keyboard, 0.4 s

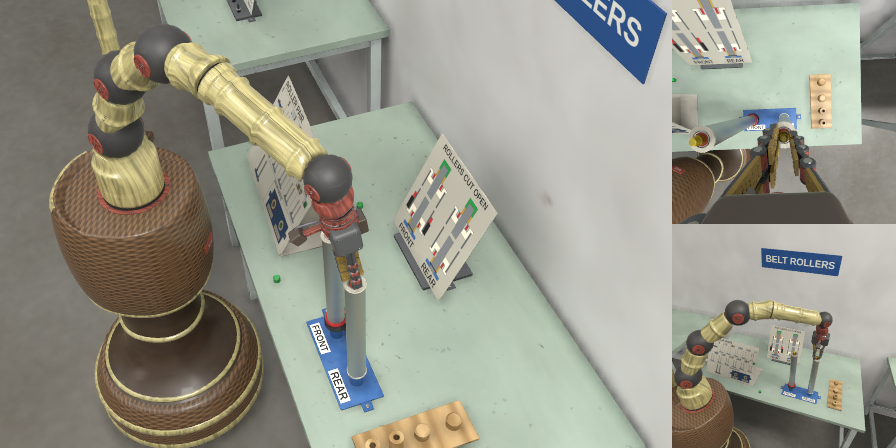R -3 1150 935, 14 99 5, 33 0 -94, 16. Base. Camera 1539, -2 73 68, 100 3 0

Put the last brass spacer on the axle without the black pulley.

> f5 x8
